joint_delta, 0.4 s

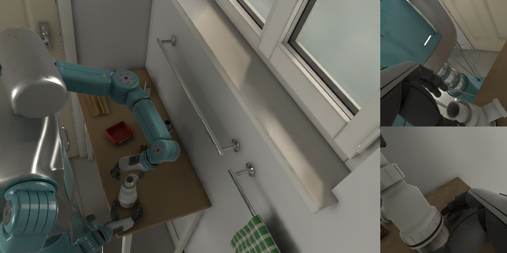R joints -22 22 -26 105 22 6 63, 331 -76 782, 35 88 -31, 93 -37 0, 74, tips 16 2 124, 21 91 126, 4 91 126. L joints 90 -7 -93 72 117 -103 -114, 338 -49 957, 0 0 -100, 96 -29 0, 62, tips 18 -7 125, 22 -84 126, 3 -84 126. Torso joints 313. Base. Camera 184 -605 1949, 34 56 -76, 93 -31 19

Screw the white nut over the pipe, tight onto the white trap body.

R444578536558524520528508t500496500i500505500m500504500 L525535529640542523609505t498501500i499497500m501496500
